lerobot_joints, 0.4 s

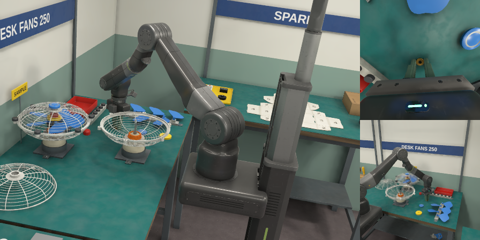R joints 34 65 63 0 52 87, 544 -401 13, 1 0 -100, -86 51 -1, 21. Torso joints 491. Base. Camera 60 1419 865, 10 -92 -39, -98 -15 12
{"j1.pos": 33.8, "j2.pos": 64.9, "j3.pos": 63.0, "j4.pos": 0.2, "j5.pos": 51.6, "j6.pos": 86.6, "grip.pos": 19, "t1.pos": 491.3, "forward.pos": 0.0, "left.pos": 0.0, "turn_left.pos": 0.0}

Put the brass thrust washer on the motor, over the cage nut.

{"j1.pos": 33.8, "j2.pos": 63.2, "j3.pos": 63.6, "j4.pos": 0.2, "j5.pos": 52.8, "j6.pos": 86.6, "grip.pos": 0, "t1.pos": 491.5, "forward.pos": -0.2, "left.pos": 0.2, "turn_left.pos": 0.0}
